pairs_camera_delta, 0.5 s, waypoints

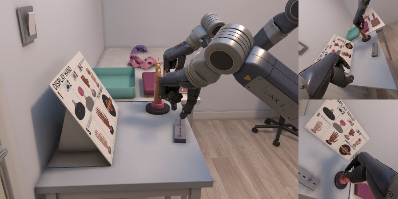R 84 -88 995, -10 84 53, -99 -11 -2, 0, tips 15 41 124, 17 52 125, 7 44 64, -10 41 57, -22 40 52. L 73 25 649, -11 84 54, 49 51 -71, 11, tips 15 -28 124, 15 -66 126, 6 -44 74, -10 -40 66, -21 -39 59. Base. Camera 494, 0 -92 -38

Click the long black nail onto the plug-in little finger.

R: position x=-30 y=-78 z=+46 rotation rx=+0.0 ry=-0.3 rz=-0.2 thumb thumb_x=+3 thumb_y=+11 thumb_z=-4 index index_x=+2 index_y=-11 index_z=-4 middle middle_x=+0 middle_y=+1 middle_z=-1 ring ring_x=-1 ring_y=+3 ring_z=-2 little little_x=+0 little_y=+1 little_z=-1 | L: position x=+0 y=+0 z=+0 grip=-1 thumb thumb_x=+0 thumb_y=+0 thumb_z=+0 index index_x=+0 index_y=+0 index_z=+0 middle middle_x=+0 middle_y=+0 middle_z=-1 little little_x=+0 little_y=+0 little_z=+0 | base forward=+0 left=+0 turn_left=+0.0
